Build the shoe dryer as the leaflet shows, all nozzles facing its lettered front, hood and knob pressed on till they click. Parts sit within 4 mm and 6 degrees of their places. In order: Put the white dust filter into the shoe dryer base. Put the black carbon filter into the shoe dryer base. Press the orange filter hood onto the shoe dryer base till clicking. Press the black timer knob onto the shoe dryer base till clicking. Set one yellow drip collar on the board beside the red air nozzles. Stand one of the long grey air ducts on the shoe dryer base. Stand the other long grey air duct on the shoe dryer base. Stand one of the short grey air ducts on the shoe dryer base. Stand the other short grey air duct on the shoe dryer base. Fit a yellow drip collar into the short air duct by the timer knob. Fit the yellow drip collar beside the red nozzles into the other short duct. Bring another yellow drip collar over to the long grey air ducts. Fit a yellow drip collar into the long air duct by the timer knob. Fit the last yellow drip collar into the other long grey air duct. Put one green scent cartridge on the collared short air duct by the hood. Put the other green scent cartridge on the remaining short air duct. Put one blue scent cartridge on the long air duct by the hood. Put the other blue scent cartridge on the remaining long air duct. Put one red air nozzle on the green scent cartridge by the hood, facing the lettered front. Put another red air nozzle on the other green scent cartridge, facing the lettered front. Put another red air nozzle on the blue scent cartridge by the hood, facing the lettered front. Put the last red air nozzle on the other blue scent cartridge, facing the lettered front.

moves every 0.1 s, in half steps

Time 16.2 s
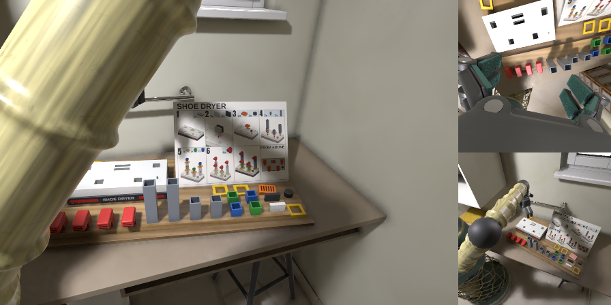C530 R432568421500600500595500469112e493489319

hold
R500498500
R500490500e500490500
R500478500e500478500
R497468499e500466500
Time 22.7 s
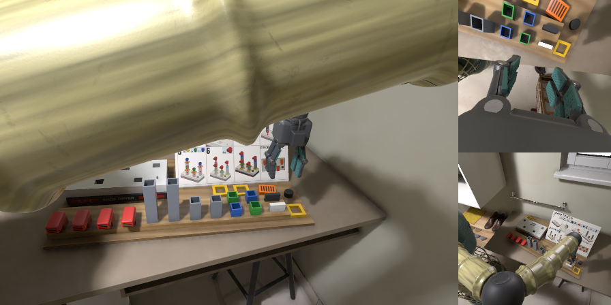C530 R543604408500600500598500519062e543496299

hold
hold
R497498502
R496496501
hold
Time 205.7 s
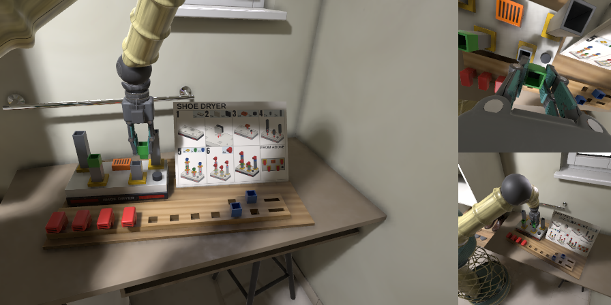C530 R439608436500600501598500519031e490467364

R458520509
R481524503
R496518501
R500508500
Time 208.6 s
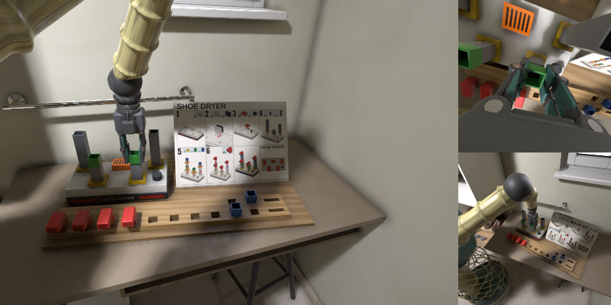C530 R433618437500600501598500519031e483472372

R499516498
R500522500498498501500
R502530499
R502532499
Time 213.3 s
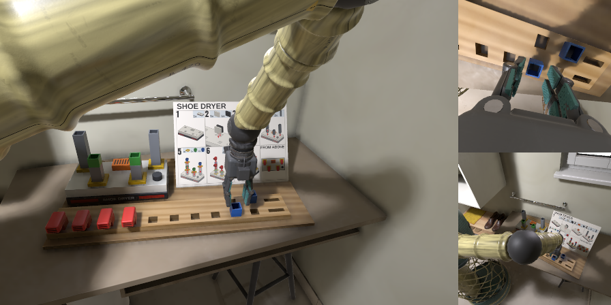C530 R514635415499600501598500519044e529491333

R498508501
R498502501
hold
hold
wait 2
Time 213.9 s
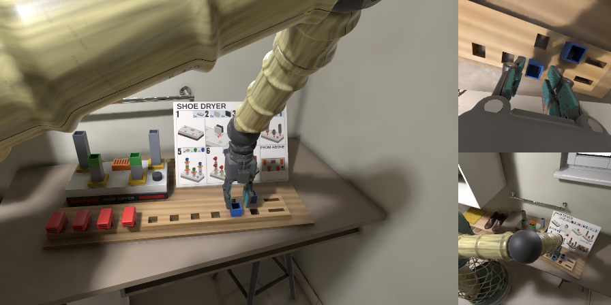C530 R514637415500600501598500519044e529491334

R497510499
R497522499
R500528500
R500528500
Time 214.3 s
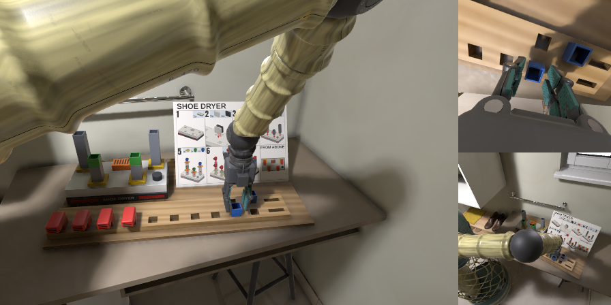C530 R514641415500600501598500519044e529493336

R499524498502500499500
R497516499
R497508499
hold
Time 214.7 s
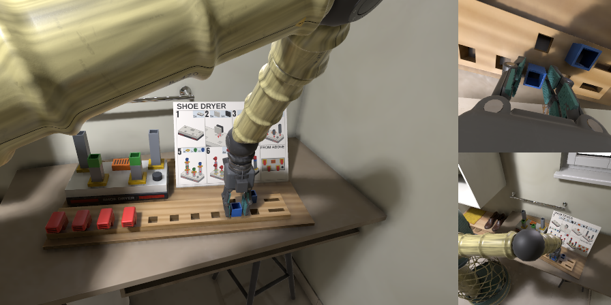C530 R514645415500600501598500519044e528495338

hold
R500498500500500500482
hold
hold
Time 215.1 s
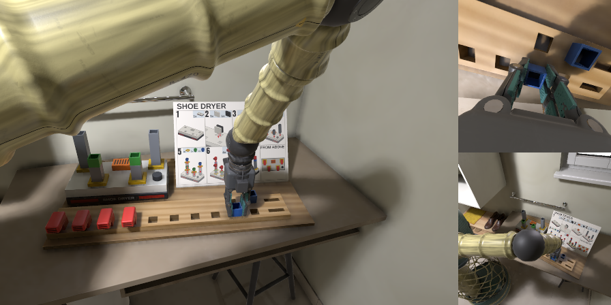C530 R514645415500600501598500519031e528495338

R497500499
hold
R499500498500500500493
hold
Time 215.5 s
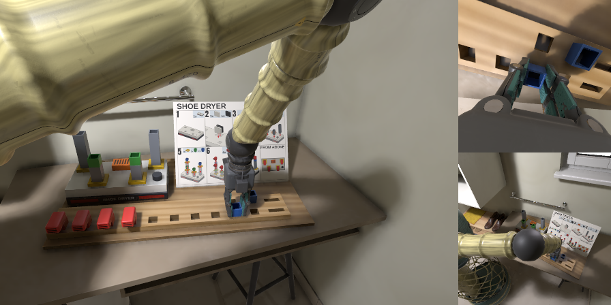C530 R514645414500600501598499519031e528495338

R500500500500500500504
hold
hold
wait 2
R497486499e507500488
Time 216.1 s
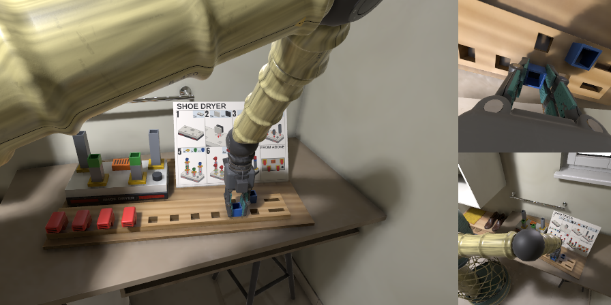C530 R514645414500600501598499519031e528495338

R497472499e507490481
R498460501e502478482
R498448501
R489430502
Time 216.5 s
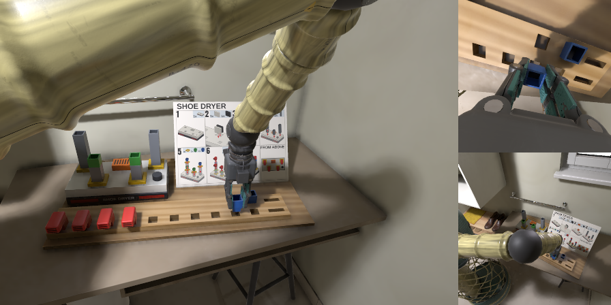C530 R514635414500600502598499519031e529491334

R477416506e494454470
R459412511
R439418517
R422434524e467454515
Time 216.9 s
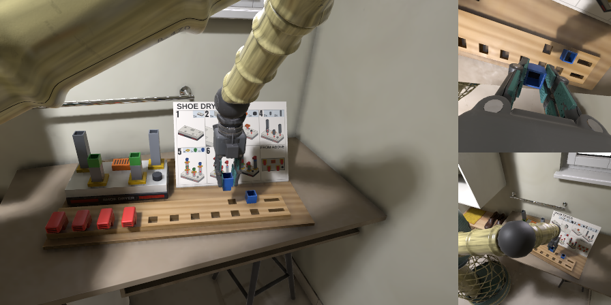C530 R503617417500600502598499519031e526479330

R409448525e463462527
R406462525e459468540
R401470528e455470547
R399478529e453476548
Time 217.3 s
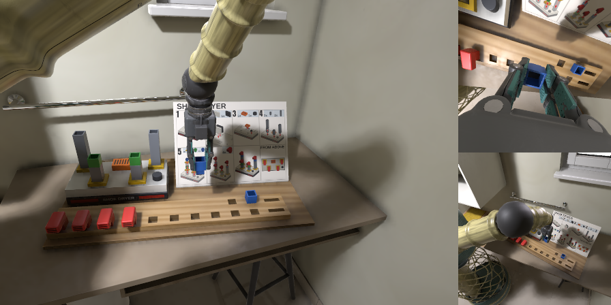C530 R482609423501600501598499519031e516471338

R398478528e449478549
R400478527e448478547
R400476527e446480546
R400478527e445482547
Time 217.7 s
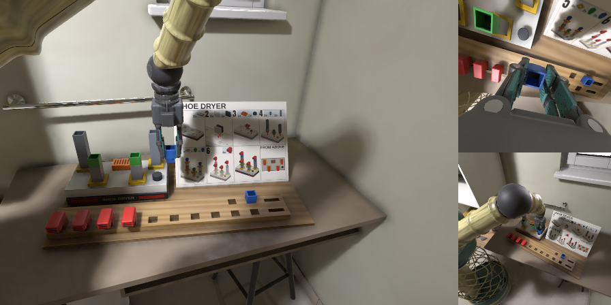C530 R460605429501600501598499519031e504466349

R399478529e444484545
R399478529e441486545
R400478527e440486543
R398478528e439488541
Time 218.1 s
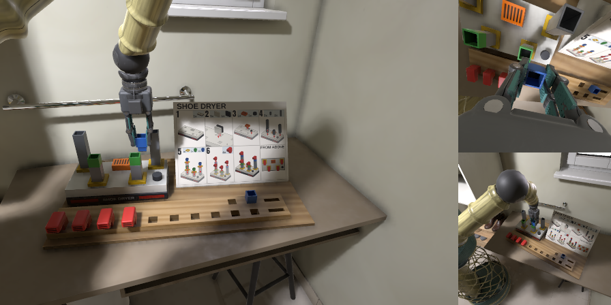C530 R441601434501600501598499519031e490462359

R400478527e439490539
R400478527e436492538
R399478529e434492537
R398478528e435496536
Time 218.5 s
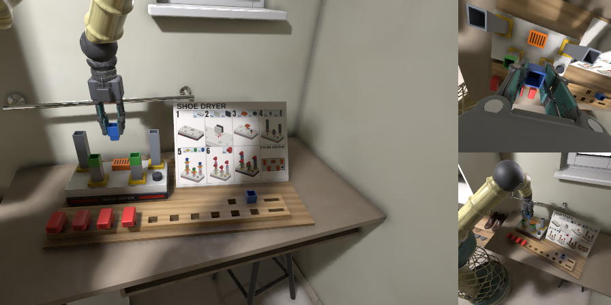C530 R416595441501600501598499519031e476460368

R400478527e436498534
R403478527e436500531
R404480526e438502530
R414490522e442506529
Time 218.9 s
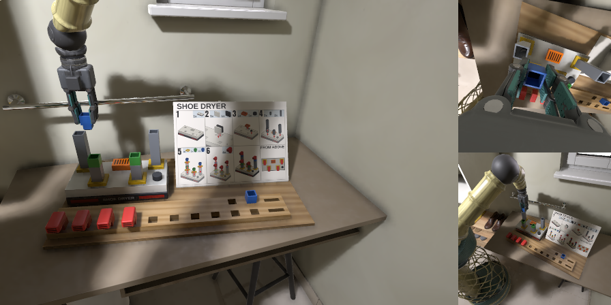C530 R397591446500600501598499519031e461460375

R431504520e450510526
R457516512e468514521
R482522505e484514516
R494518502e494510509
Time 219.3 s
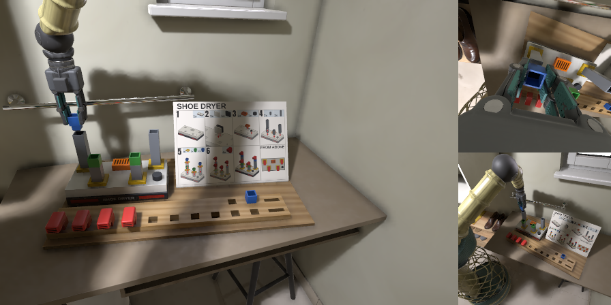C530 R386595449500600501598500519031e453463380

R500510500
R500504500
hold
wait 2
R500500500
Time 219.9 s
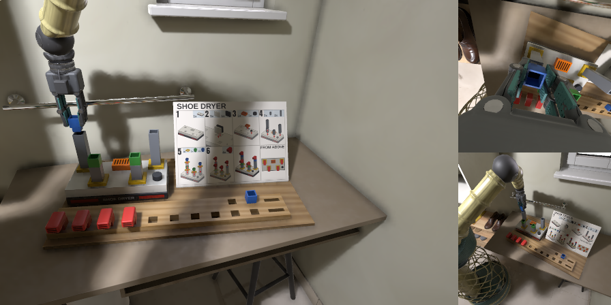C530 R386595449500600501598500519031e453464381

R502504499
R502506499
R500508500
R500510500
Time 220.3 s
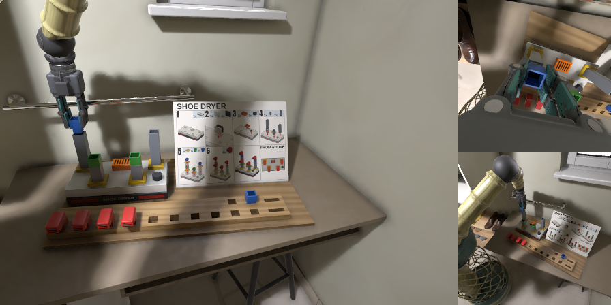C530 R386597449500600501598500519031e453464381

R500510500
R500508500
R500510500
R500514500
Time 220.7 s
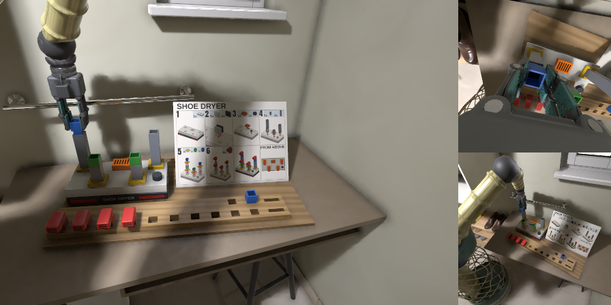C530 R386599449500600501598500519031e452465382

R500514500
R500514500
R500516500
R500518500
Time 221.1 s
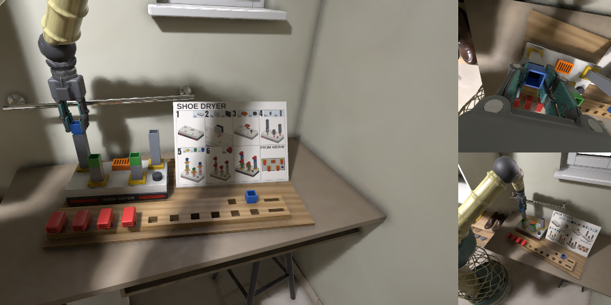C530 R386601449500600501598500519031e452466383

R500518500
R500518500
R500518500
R500516500
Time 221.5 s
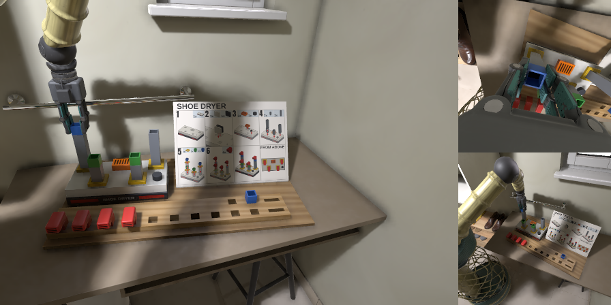C530 R386602449500600501598500519031e451467384

hold
hold
R502508499
R502502499500500500510e507504500
R500502500500500500509
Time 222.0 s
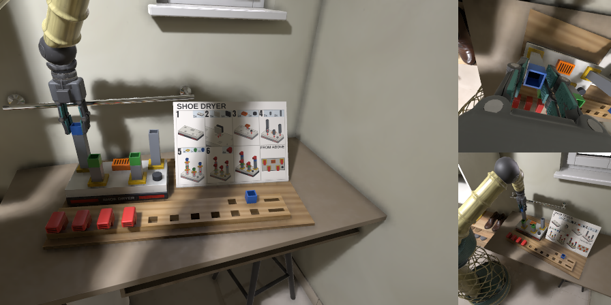C530 R386602449500600501598500519042e452467383

R500500500
hold
hold
hold
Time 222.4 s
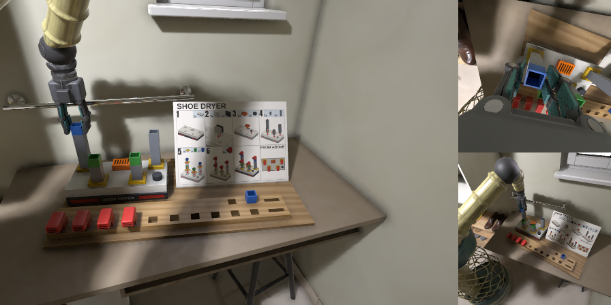C530 R386602449500600501598500519040e452467383

hold
R500484500
R500466500
R500446500
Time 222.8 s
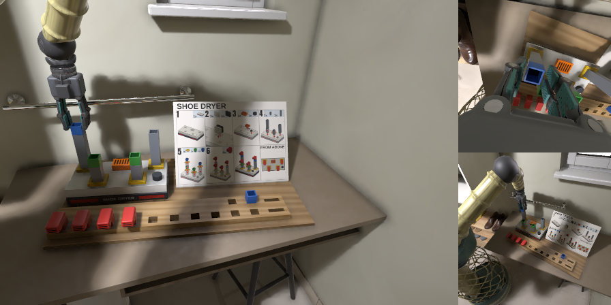C530 R386597449500600501598500519040e452465382

R503432498500500500504e518470473
R518420495e531466464
R539418493e543464457
R564440491e556474458
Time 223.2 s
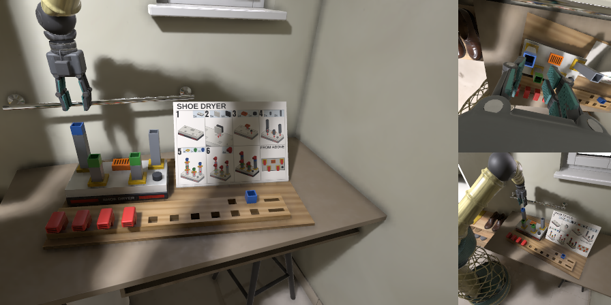C530 R392580448500600502598500519044e459457374

R589472488e567488460
R602506487e570502467
R602524487e568512471
R599534486e564516476
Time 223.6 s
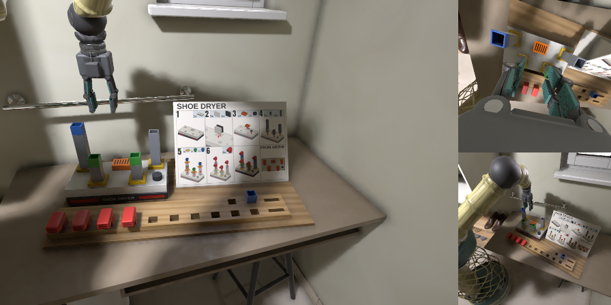C530 R414582445500600502598500519044e474457366

R598538487e560518479
R598540487e558520478
R599540486e558524475
R599538486e557524474
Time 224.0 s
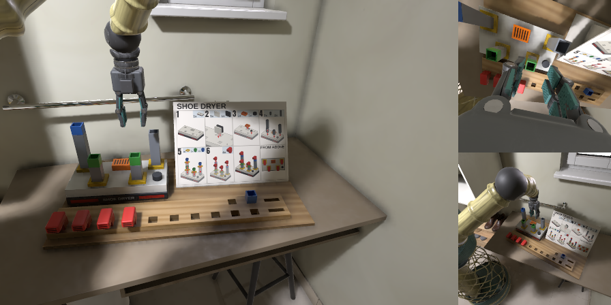C530 R436591443500600502598500519044e488461361

R598538487e555524475
R598538487e554526476
R598538487e553528474
R598538487e550530474
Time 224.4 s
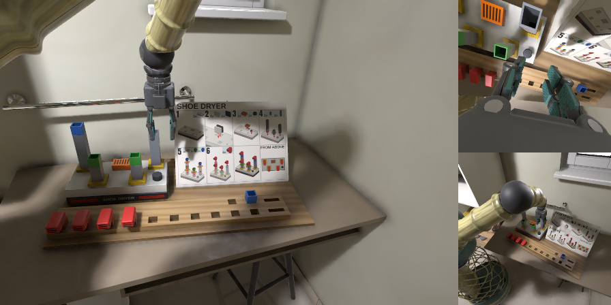C530 R458599440500600501598500519044e500467355

R599540486e549530472
R598538485e549532472
R596538486e548534470
R598538487e544534473
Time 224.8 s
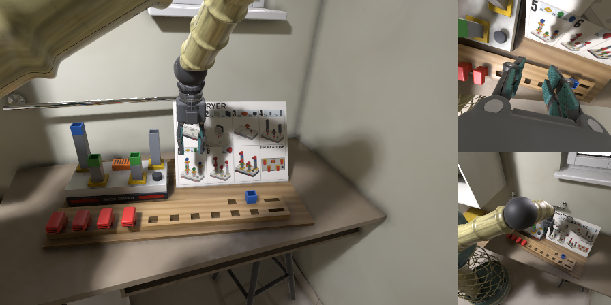C530 R480608437500600501598500519044e512475348

R598538487e543536474
R598540487e540536473
R598540487e538538474
R596538486e539540472
